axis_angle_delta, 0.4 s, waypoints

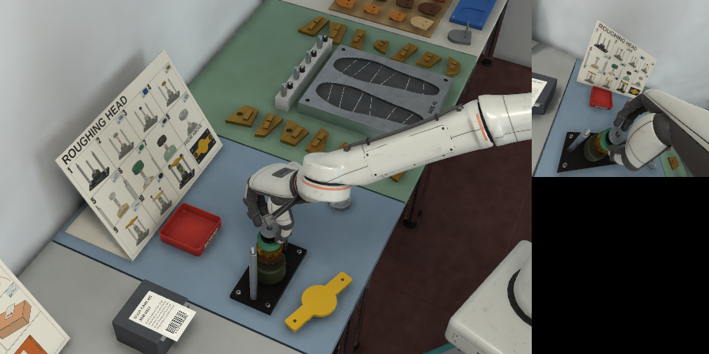R 555 314 174, 0 0 -100, 98 -19 0, 41, tips 21 35 177, 34 97 178, 9 98 178, -14 57 93, -30 56 84. Base. Camera -92 1006 1350, 47 -49 -73, -72 -69 0

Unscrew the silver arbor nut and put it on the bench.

position: 0.0 0.0 0.0; rotation: -0.01 0.01 -1.00 9.5; gripper: 4.1; thumb: 0.0 0.0 0.0; index: 0.0 0.0 0.0; middle: 0.0 0.0 0.1; ring: 0.0 0.0 0.0; little: 0.0 0.0 0.0
base: 0.0 0.0 0.0
